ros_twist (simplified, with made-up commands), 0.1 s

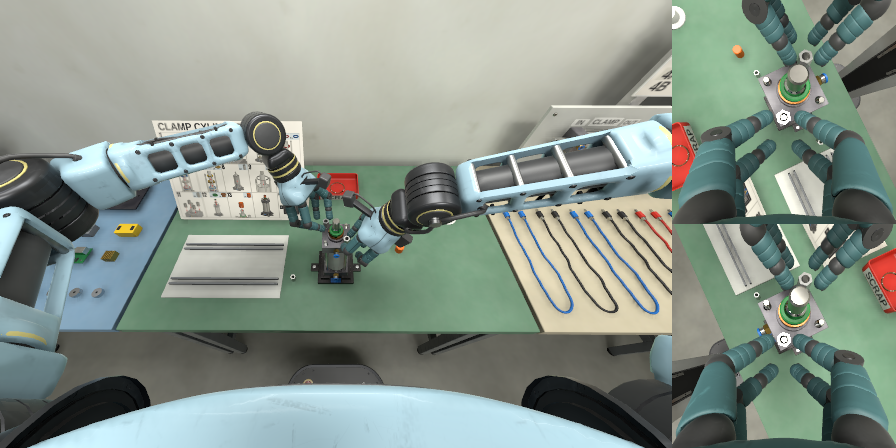R 381 -42 190, 19 39 -90, 90 -43 0, 18, tips 19 -17 131, 19 17 131, -19 14 130, -19 -14 130. L 444 40 189, -19 -39 -90, -90 43 0, 21, tips 18 18 131, 19 -19 131, -19 -17 130, -19 17 130. Base. Head 0 54. Camera 127 0 620, 58 0 -81, 0 -100 0

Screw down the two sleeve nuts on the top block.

right_twist: {linear: {x: 0.008, y: -0.002, z: 0.003}, angular: {x: 0.00, y: 0.00, z: 0.00}}
right_gripper: {position: 0.009}
right_thumb: {thumb_x: 0.000, thumb_y: 0.024, thumb_z: -0.002}
right_index: {index_x: 0.000, index_y: -0.012, index_z: -0.003}
right_middle: {middle_x: 0.000, middle_y: 0.000, middle_z: 0.000}
right_ring: {ring_x: 0.000, ring_y: 0.000, ring_z: 0.000}
left_twist: {linear: {x: -0.001, y: 0.003, z: 0.001}, angular: {x: 0.00, y: 0.00, z: 0.00}}
left_gripper: {position: 0.013}
left_thumb: {thumb_x: 0.000, thumb_y: 0.000, thumb_z: 0.000}
left_index: {index_x: 0.000, index_y: 0.000, index_z: 0.000}
left_middle: {middle_x: 0.000, middle_y: 0.009, middle_z: 0.003}
left_ring: {ring_x: 0.000, ring_y: 0.000, ring_z: 0.000}
cmd_vel: {linear: {x: 0.000, y: 0.000}, angular: {z: 0.00}}
head: {pan: 0.00, tilt: 0.00}
